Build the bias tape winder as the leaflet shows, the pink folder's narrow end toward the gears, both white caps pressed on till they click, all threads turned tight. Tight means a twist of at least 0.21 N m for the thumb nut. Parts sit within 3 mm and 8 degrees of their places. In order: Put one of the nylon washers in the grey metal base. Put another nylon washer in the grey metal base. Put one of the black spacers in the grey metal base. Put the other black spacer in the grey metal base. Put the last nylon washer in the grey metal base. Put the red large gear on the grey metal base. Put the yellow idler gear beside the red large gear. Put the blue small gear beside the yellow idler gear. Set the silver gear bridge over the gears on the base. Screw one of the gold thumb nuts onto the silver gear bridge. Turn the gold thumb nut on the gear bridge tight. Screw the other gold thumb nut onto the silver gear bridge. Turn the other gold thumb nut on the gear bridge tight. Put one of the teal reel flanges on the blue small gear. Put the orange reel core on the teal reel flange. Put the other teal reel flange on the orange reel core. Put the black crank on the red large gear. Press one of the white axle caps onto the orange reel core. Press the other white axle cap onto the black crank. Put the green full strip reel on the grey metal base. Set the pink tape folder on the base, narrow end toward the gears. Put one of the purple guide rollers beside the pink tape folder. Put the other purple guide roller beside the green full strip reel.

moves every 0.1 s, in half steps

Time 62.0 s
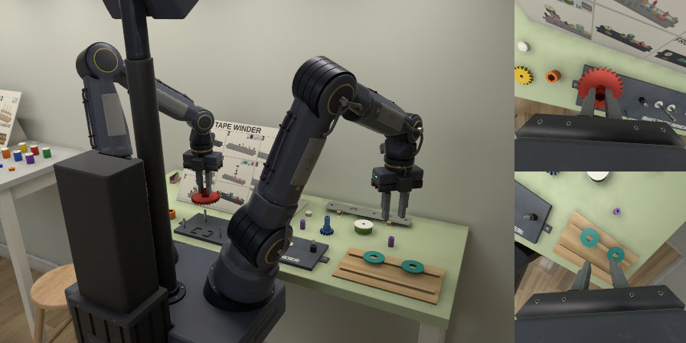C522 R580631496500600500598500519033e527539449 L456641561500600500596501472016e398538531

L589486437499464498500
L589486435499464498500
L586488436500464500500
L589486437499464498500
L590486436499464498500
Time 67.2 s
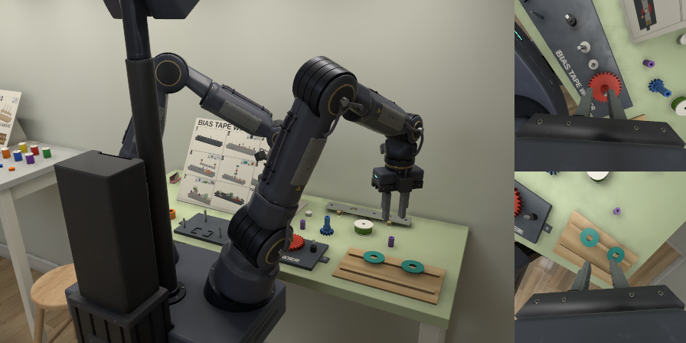C522 R580631496500600500598500519033e527539448 L508642524500600500586499552026e443542521

L409488541500498500540
L403500544500500500540
L403508547499500503526
L403508547
L403508544
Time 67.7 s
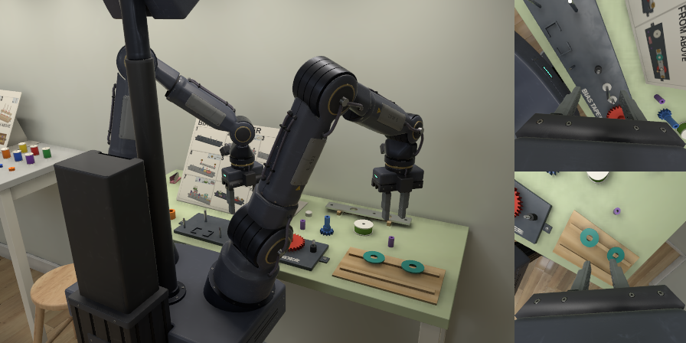C522 R580631496500600500598500519033e527539449 L482643537500600500585500552068e423537526

L400508546500498500500
L403508544
L403508544
L401508548
L402506545
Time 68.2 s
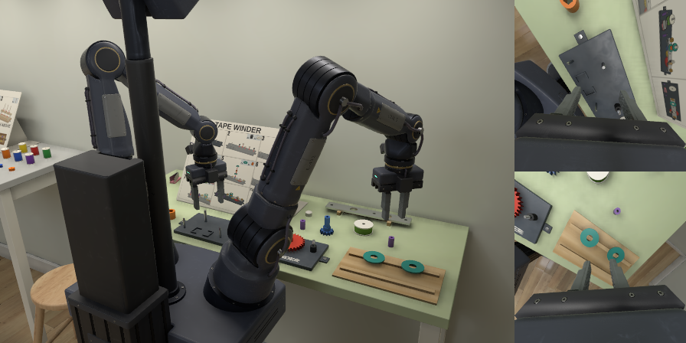C522 R580631496500600500598500519033e527539449 L456645550500600499585500553068e402536527

L403506544
L404508546
L403508547503498501500
L404508546
L403508544
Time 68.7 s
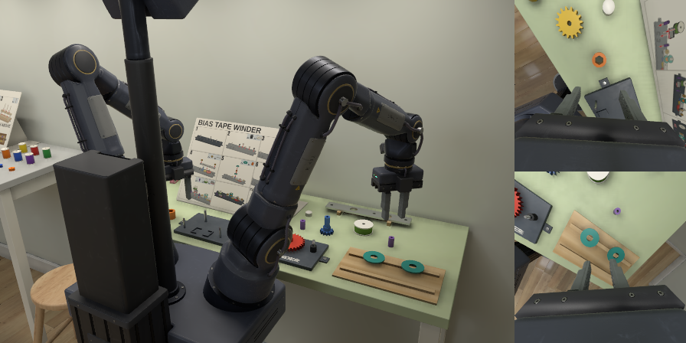C522 R580631496500600500598500519033e527539449 L429648562501600500584499554068e386538523

L404508546
L407508547
L411510545
L423516538501498502500
L435524531
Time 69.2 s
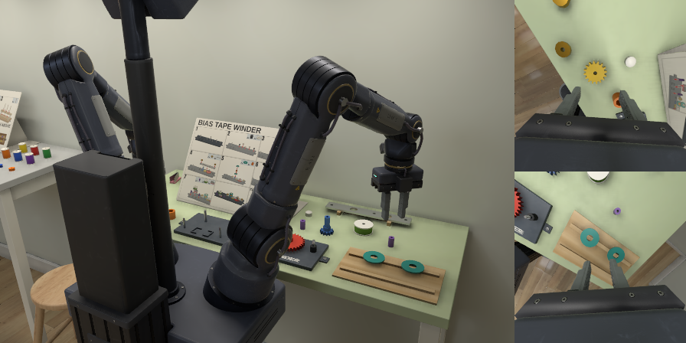C522 R580631496500600500598500519033e527539449 L406652573501600500584500554068e384538521

L459530521
L476534511
L489522506
L496508500
hold
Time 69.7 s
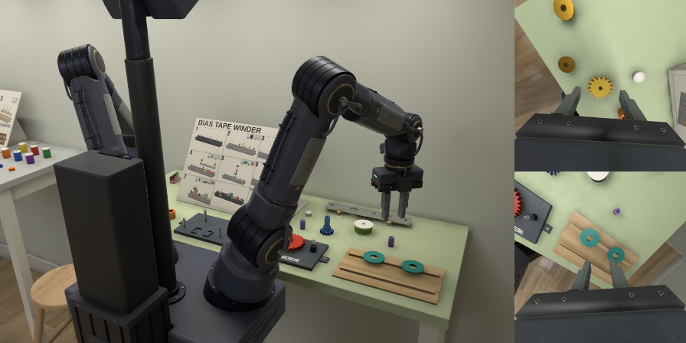C522 R580631496500600500598500519033e527539449 L402657576500600500584500554068e389538527

hold
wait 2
L502498499
hold
L502500499
hold
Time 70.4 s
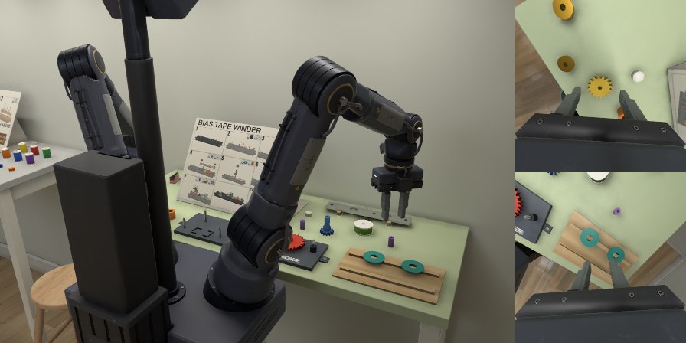C522 R580631496500600500598500519033e527539449 L402657576500600500584500554068e389538528

hold
hold
L498518496
L497536495
L496538497
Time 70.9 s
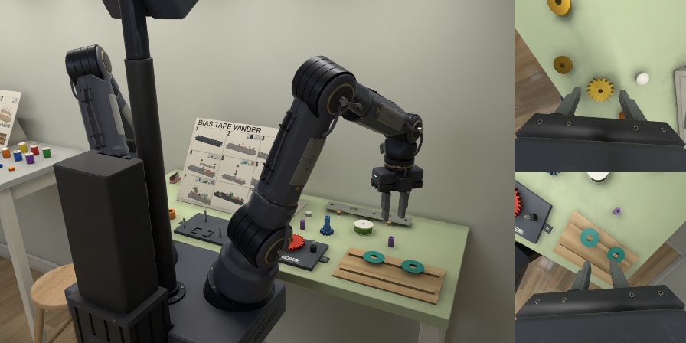C522 R580631496500600500598500519033e527539449 L402663575500600500584500554068e392539531

L499532498
L499520498
hold
hold
L499498498500500500477
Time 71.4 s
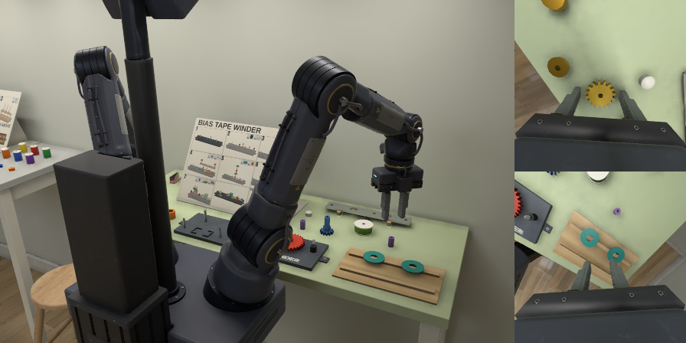C522 R580631496500600500598500519033e527539449 L402666575500600500584500554068e395540536

hold
hold
hold
hold
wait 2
L497498499500500500492
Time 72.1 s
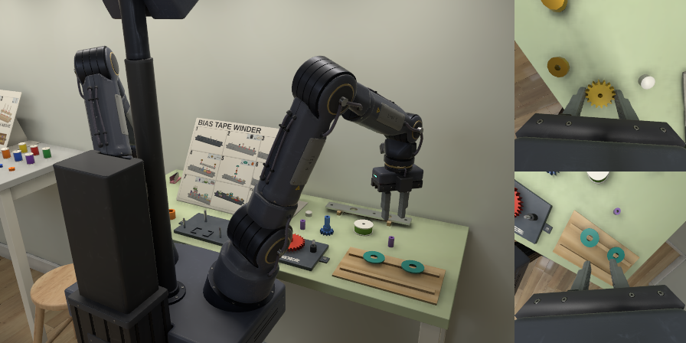C522 R580631496500600500598500519033e527539449 L402666575500600500584500554051e395540536

hold
hold
hold
L503478496
L510458492
L532450483
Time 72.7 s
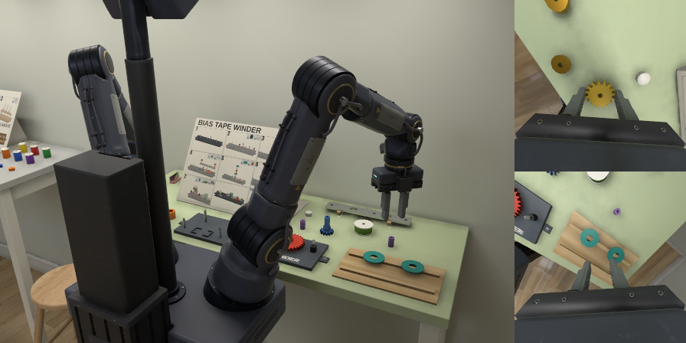C522 R580631496500600500598500519033e527539449 L403661575500600500584500554051e392539531

L555452472500498500500
L576460465
L586472457499498498500
L591480454499496498500
L593482453
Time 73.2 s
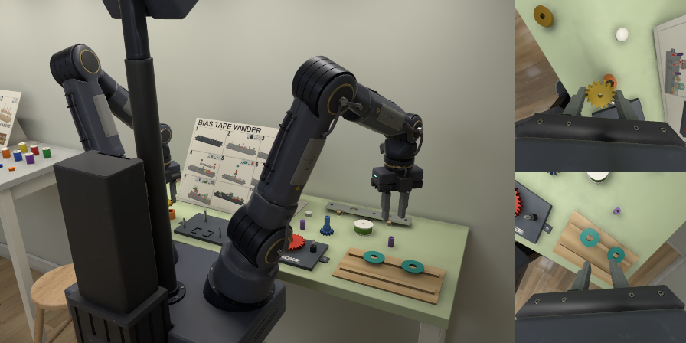C522 R580631496500600500598500519033e527539449 L423652565500600500583500556051e387538523

L596482451499496498500
L596484451
L597484453499498498500
L596482454499496498500
L595482452e563492502
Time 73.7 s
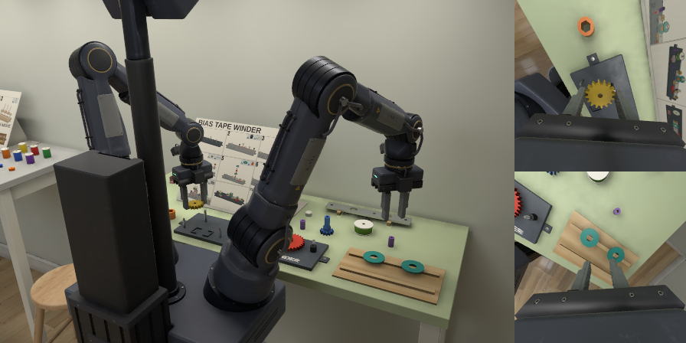C522 R580631496500600500598500519033e527539449 L450647553499600501581500559051e398536526

L596484451499498498500e570494498
L596484454499496498500
L596482454
L595482452499498498500
L595484452499496498500
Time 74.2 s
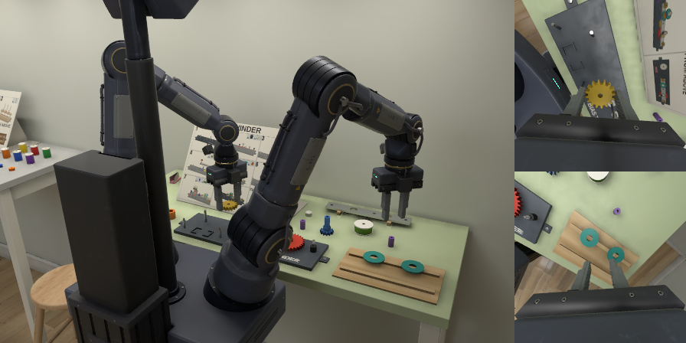C522 R580631496500600500598500519033e527539449 L476643540500600500579500561051e417536525

L592486456
L587488459499498498500
L574496461500498500500
L562506468500498500500
L537522480
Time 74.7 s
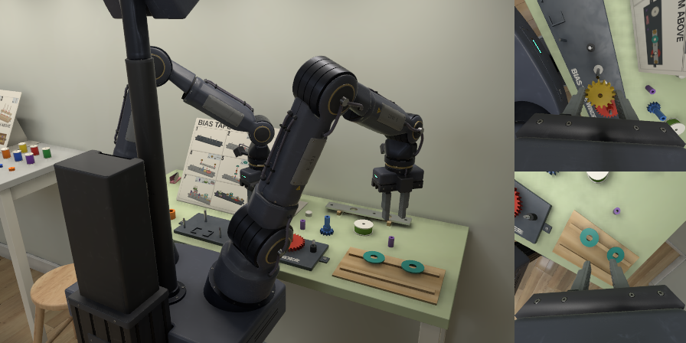C522 R580631496500600500598500519033e527539449 L499641529499600500578501563051e435539521

L518534490
L505524497
hold
hold
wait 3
L496498500
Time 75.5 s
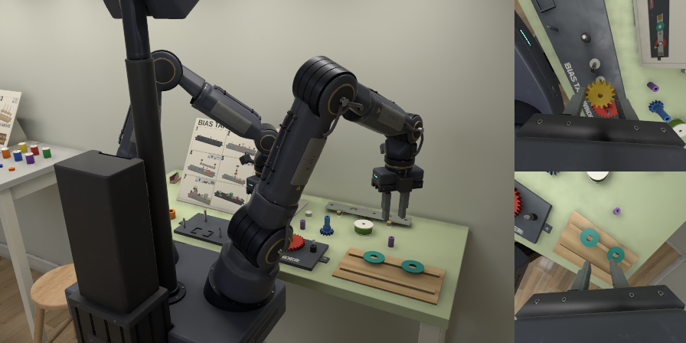C522 R580631496500600500598500519033e527539449 L502646528500600500578500563051e439540521

hold
hold
hold
L497514499
L496528497
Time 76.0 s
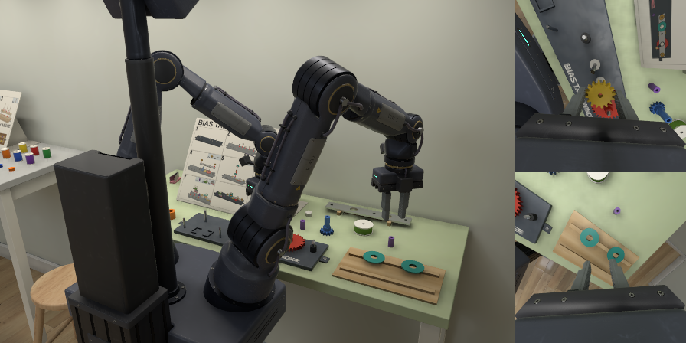C522 R580631496500600500598500519033e527539449 L501648528500600500578500563051e440541521

L497534499
L497534499
L497530499
L497526499
L497522499
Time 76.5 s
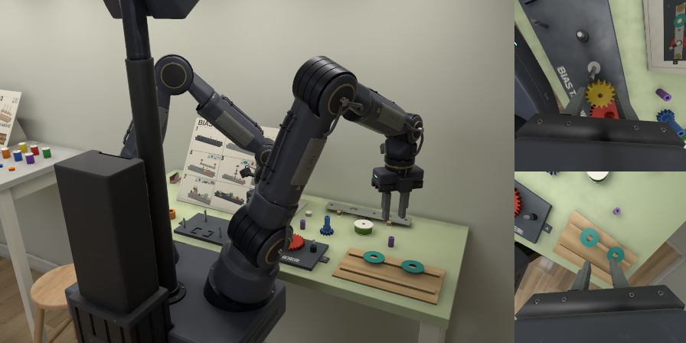C522 R580631496500600500598500519033e527539449 L502656528499600500578500563051e445543521

L497518499
L497522499
L497526499
L497516499
hold
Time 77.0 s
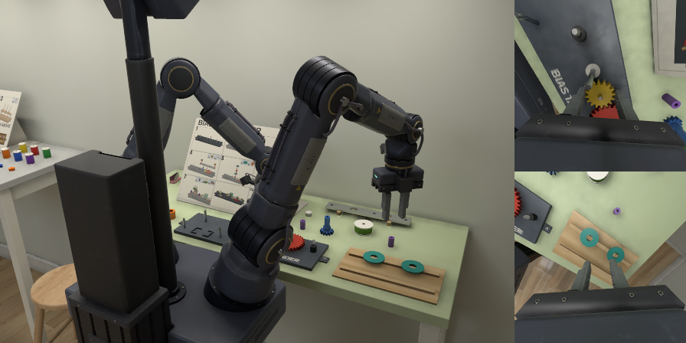C522 R580631496500600500598500519033e527539449 L502662528500600500578500563051e449545522

hold
L497498499500500500510
hold
hold
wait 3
R485502515500502500500 L497476499
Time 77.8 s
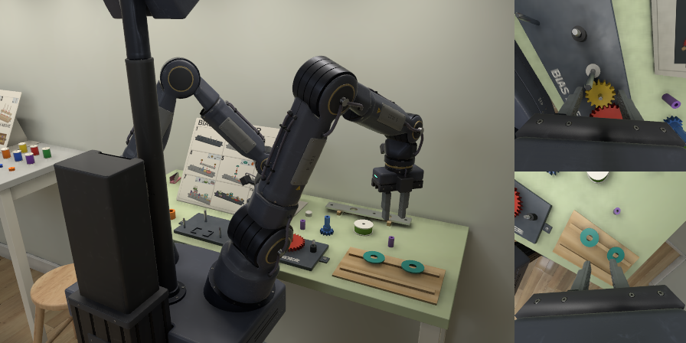C522 R580631496500600500598500519033e527539449 L502662528499600500578500563061e449545522

R473506533500506500500 L497452499
R457510551500512500500 L497430499
R445514567500516500500 L494420501
R441518576500518500500 L477422513500502500500
R440518577500518500500 L455438527500506500500
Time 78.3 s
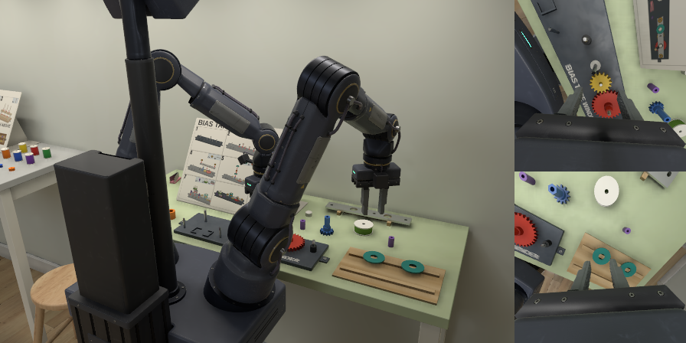C522 R569635511500600500600500508033e530540454 L500644529500600500578500563061e437539521

R436518579500518500500 L433458544500510500500
R438516578502516499500 L418476554500512500500
R440518577502518499500 L409484562500512500500
R440518574500518500500 L407488563500512500500
R449520565500514500500 L408490560501514502500
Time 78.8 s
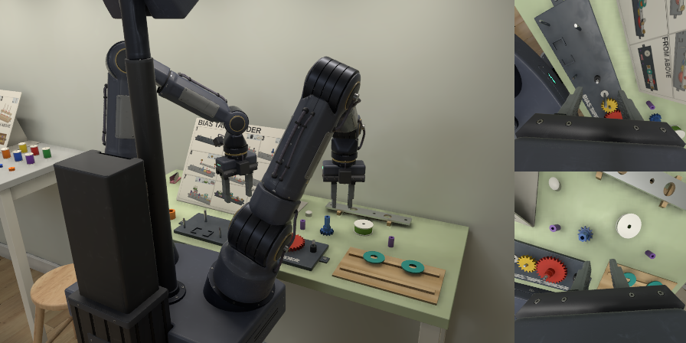C522 R553640532500600499600500491033e533542468 L479637544501600500584500554061e415536526

R458524555502512499500 L406490561501514502500
R470528537503508501500 L408490560500514500500
R483528519501504502500 L409490559500512500500
R492518507 L409490562501512502500
L409490559501514502500
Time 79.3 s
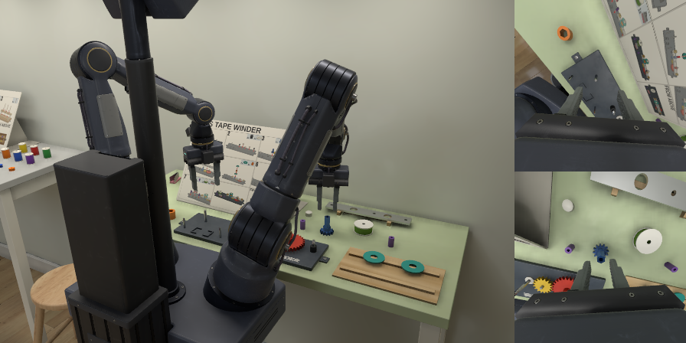C522 R546647542500600500599500485033e534545478 L453635561501600500590500543061e395536526

L411490558501514502500
L410490561501512502500
L410490561501512502500
L416490558503512501500
L431492545503510501500
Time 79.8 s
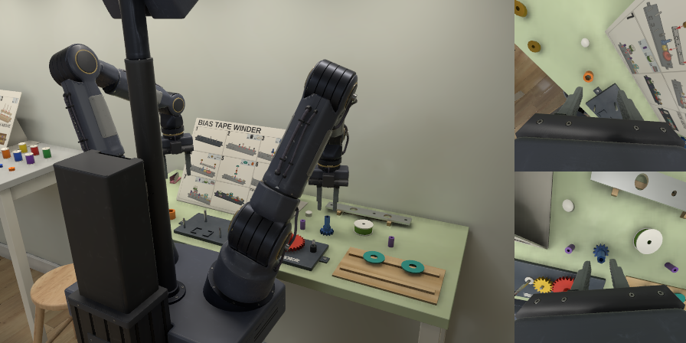C522 R546647542500600500599500485033e534545477 L429632578500600500595500531061e386538523

L449494533501508502500
L475496516
hold
hold
hold
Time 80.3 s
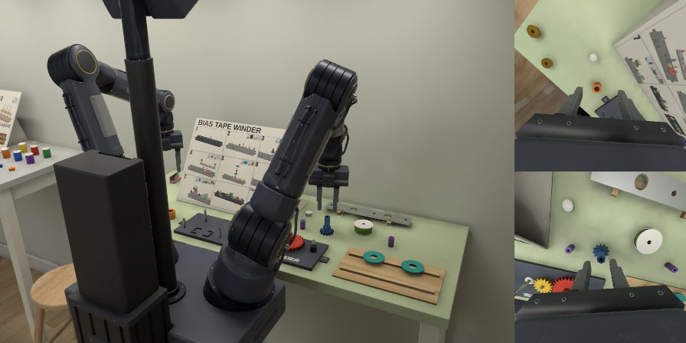C522 R546647542500600500599500485033e534545477 L422631582500600500596500528061e386538522

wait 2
L501500497
hold
L501498497
L501498497
hold
R499502498
R501514497
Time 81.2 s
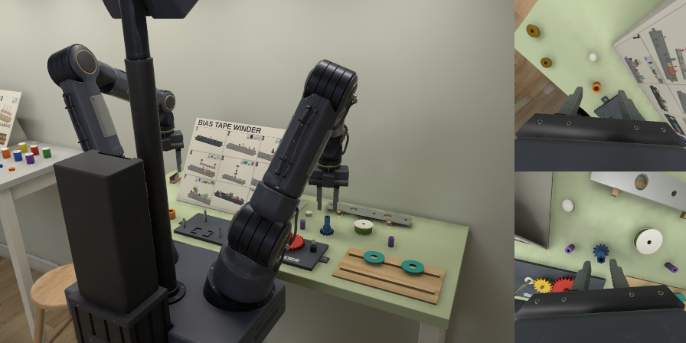C522 R546647542500600500599500485033e534545477 L423631582500600500596500528061e386538522

R501528497500502500500
R501532497
R501532497
R501530497
R498526496
